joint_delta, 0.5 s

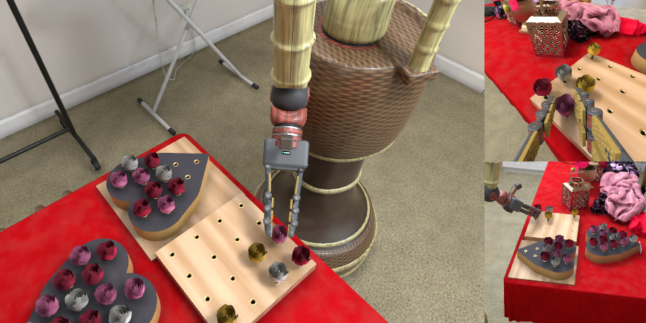R joints -37 23 53 110 152 60 -4, 367 396 78, 31 75 -59, 92 -39 -1, 31. Torso joints 249. Camera 561 750 747, -19 -62 -76, -96 29 0

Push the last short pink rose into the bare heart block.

R506460483533489479511496
